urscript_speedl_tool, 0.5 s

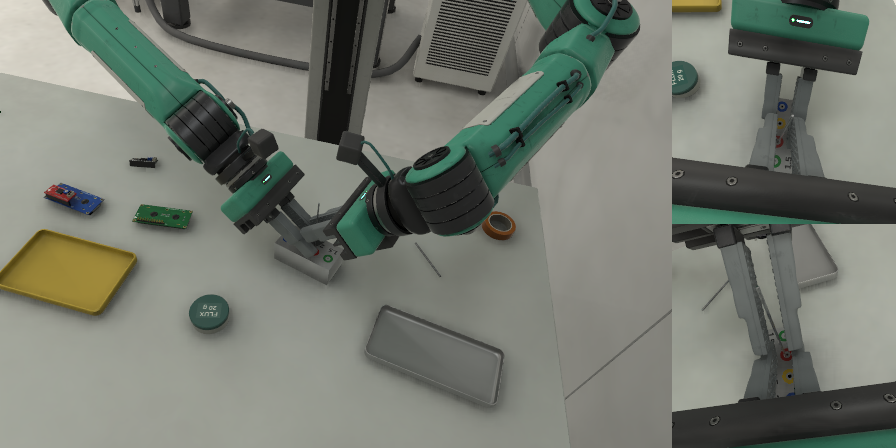R 18 501 414, 72 57 -39, -48 1 -88, 15. L 22 468 413, -62 71 33, 48 1 87, 14. Camera 552, 8 74 67, 99 -10 0

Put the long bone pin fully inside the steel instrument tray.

speedl(in_tool([-0.004, -0.001, 0.003, 0.00, 0.00, 0.00]), a=5) # right
rq_move(220) # right
speedl(in_tool([-0.004, -0.001, 0.003, 0.00, 0.00, 0.00]), a=5) # left
rq_move(255) # left
